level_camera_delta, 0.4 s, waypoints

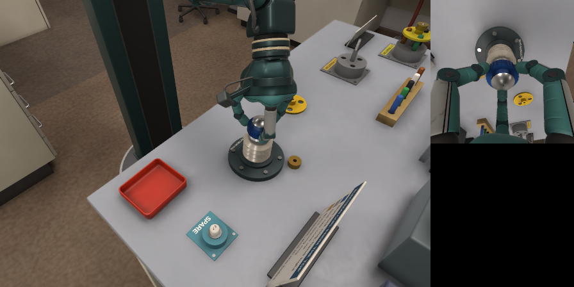R 83 407 413, -1 100 8, -7 -8 99, 48, tips 0 -32 152, 28 16 152, -29 16 152. Base. Camera 516, -2 74 67, 100 2 0

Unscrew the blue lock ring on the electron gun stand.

R499499500500459500485t500516494i479489491m522488491 B500500500
